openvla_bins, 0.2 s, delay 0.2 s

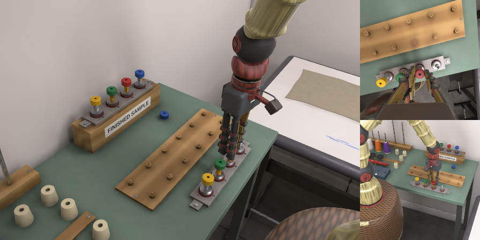R 130 66 848, -7 80 60, 71 -39 59, 26. Camera 623, 7 -79 -60

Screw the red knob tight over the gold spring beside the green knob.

128 128 128 121 195 179 39
